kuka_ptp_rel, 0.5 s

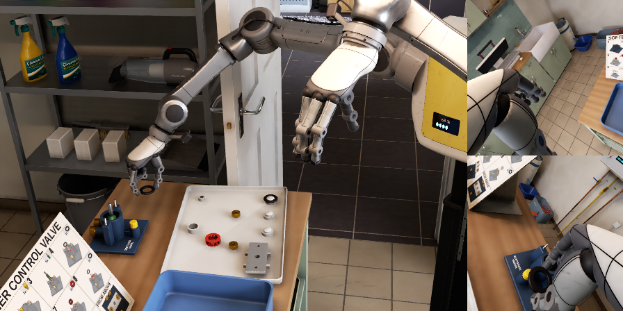R joints 9 92 -47 71 -56 17 158, 509 -720 155, 3 -1 -100, 96 -26 3, 24, tips 14 21 134, 16 76 135, 7 47 72, -11 45 63. L joints 99 37 -50 98 70 -107 75, 653 5 626, 0 0 -100, -100 0 0, 104, tips 9 10 133, 25 -112 135, 7 -113 135, -11 -113 131. Torso joints 859. Base. Camera 1355 527 1096, -60 -63 -50, -70 71 -5

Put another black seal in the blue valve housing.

R: PTP_REL {A1 16.33, A2 -15.20, A3 -0.70, A4 -29.60, A5 0.34, A6 14.71, A7 -13.69}
R: GRIP(9.4)
L: PTP_REL {A1 -0.06, A2 0.10, A3 0.06, A4 0.28, A5 0.03, A6 -0.07, A7 0.15}
